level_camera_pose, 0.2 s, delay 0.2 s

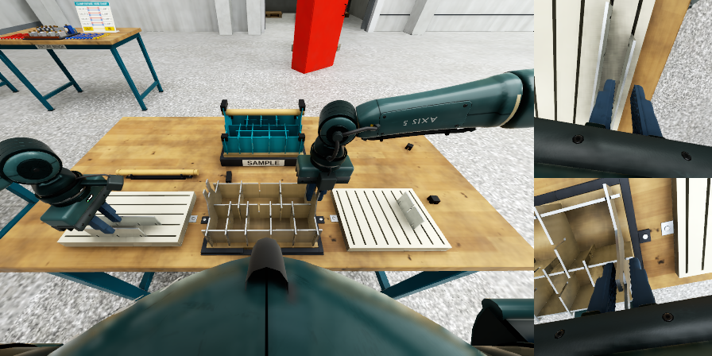R 122 382 284, 0 100 0, 100 0 1, 17. L -381 409 218, 0 100 0, 0 0 -100, 20. Base. Head 0 48. Camera 507, 0 74 67, 100 0 0
R531596321500600500600500501017 L405602304500600500500500400020 B500500500 E500500

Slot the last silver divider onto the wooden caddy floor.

R531585321500600500600500501017
